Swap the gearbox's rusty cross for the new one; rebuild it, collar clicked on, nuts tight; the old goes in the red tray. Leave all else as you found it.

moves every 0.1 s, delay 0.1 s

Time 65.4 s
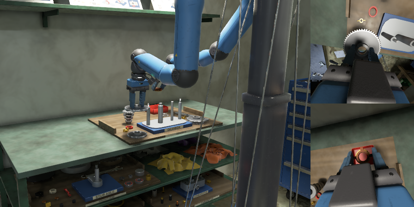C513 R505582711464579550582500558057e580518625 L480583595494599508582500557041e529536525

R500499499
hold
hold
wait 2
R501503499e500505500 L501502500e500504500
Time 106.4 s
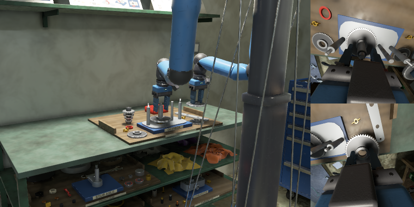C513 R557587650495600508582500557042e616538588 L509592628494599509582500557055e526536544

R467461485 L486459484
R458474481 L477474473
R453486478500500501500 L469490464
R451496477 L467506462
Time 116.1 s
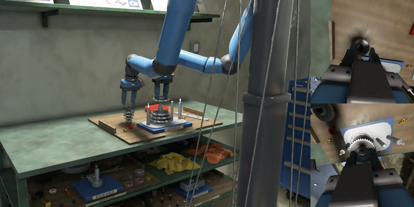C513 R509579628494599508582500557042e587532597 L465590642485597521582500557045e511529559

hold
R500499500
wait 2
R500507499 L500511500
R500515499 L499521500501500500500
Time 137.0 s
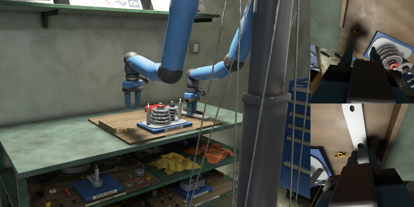C513 R556613681500600500567500574035e598531617 L472590611501600500568500573052e516535545

R488455485500489500500 L487542493501497501500
R484457481500485500500 L494534497
R480460477499482500500 L498519499
R477463474499479500500 L500506500
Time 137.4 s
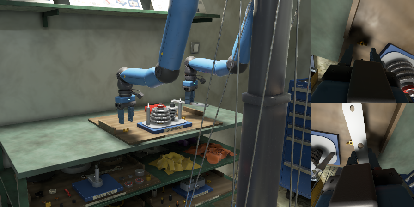C513 R552596676500600501557500582035e599533610 L466606608501600500565500576052e513534546

R475467471500477500500 L500500500500500500500
R473471468500475500500
R471476466500473500500
R470480464500472500500 L501500500
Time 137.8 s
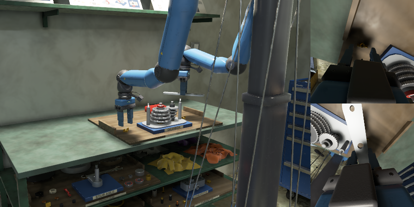C513 R540579662500600501522500597035e597533606 L465609608500600500565500576052e513534546

R469487463499471500500
R468495462499470500500
R468504462500471500500
R470511464500472501500
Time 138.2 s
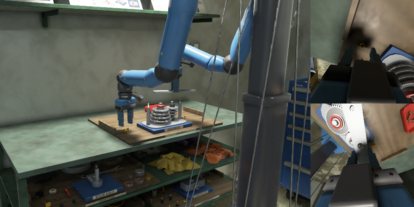C513 R526574645500600500477500597035e592533603 L465609608500600500565500576052e513534546

R476515471499477501500
R482515479500484500500
R490509488500491500500
hold
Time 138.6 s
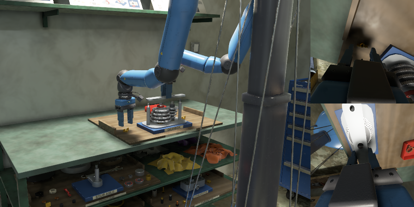C513 R515580632500600500445500584035e588532600 L465609608500600500565500576052e513534546

hold
hold
hold
R500500500
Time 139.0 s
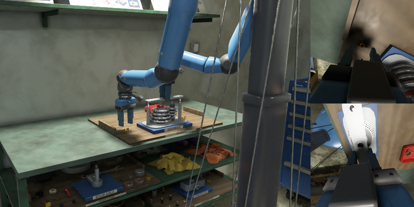C513 R515581631500600500443500582035e587532600 L466609608500600500565500576052e513534546

R500504500
R500512500
R500516500
R501514500
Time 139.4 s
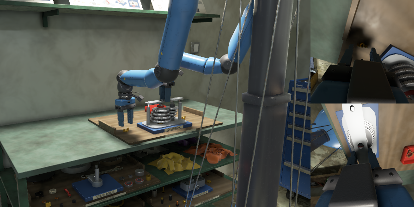C513 R515585631500600500443500582035e587532600 L465609608500600500565500576052e513534546

R501509500
hold
hold
R500501500500500500517
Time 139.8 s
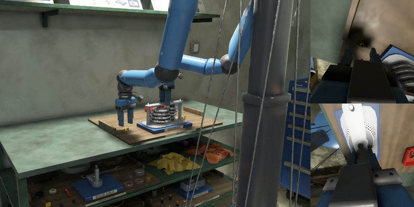C513 R515588631500600500443500582035e588532599 L466609608500600500565500576052e513534546

hold
hold
hold
hold
hold
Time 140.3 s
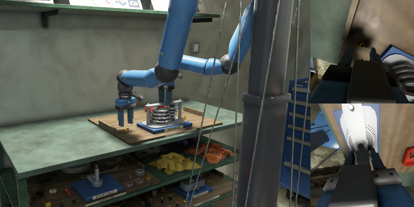C513 R515588632500600500443500582052e588532599 L466609608500600500565500576052e513534546

hold
R501499499
hold
hold
R500498500
